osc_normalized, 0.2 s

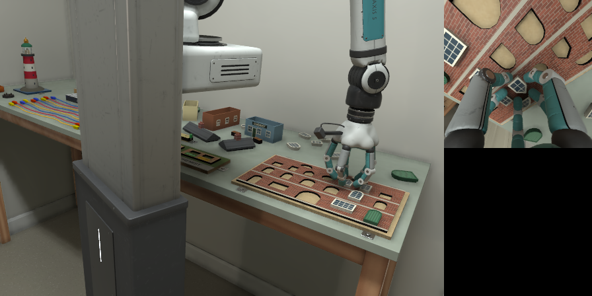R 400 -217 885, 0 0 -100, 99 14 0, 42, tips 0 -29 147, 28 -9 147, 17 24 147, -17 23 147, -28 -9 147. Base. Camera -372 -625 1244, 61 71 -35, 77 -63 6

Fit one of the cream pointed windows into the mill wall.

[-0.001, -0.001, 0.116, 0.000, 0.000, 0.000, 0.47, 0.000, 0.000, 0.000, 0.000, 0.000, 0.000, 0.000, 0.000, 0.000, 0.000, 0.000, 0.000, 0.007, 0.000, -0.008, 0.000, 0.000, 0.000]
